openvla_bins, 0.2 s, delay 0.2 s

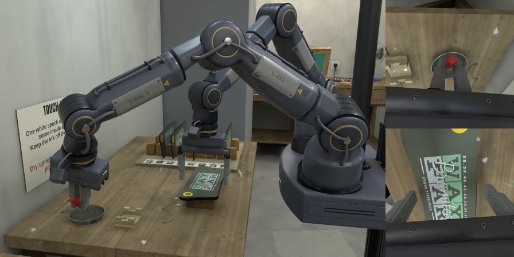R 30 131 974, -1 97 24, -97 -6 23, 110. L -249 164 798, -16 84 52, -95 -26 14, 12. Base. Camera 415, -1 -97 -24

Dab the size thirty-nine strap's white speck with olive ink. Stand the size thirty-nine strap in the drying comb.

120 128 130 128 128 128 254 128 130 129 128 128 128 1 128 128 128
